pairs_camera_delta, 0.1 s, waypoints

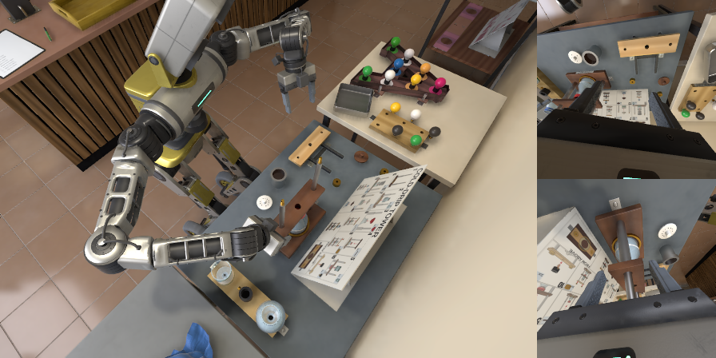R 22 151 864, 38 3 92, -76 -56 33, 76. L 106 -250 972, 19 72 67, 87 -44 22, 83. Base. Camera 1729, -2 -49 -87

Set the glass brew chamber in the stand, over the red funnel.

R: position x=-15 y=+1 z=-32 rotation rx=-0.3 ry=-0.1 rz=-0.5 | L: position x=+0 y=+0 z=+0 | base forward=+0 left=+0 turn_left=+0.0
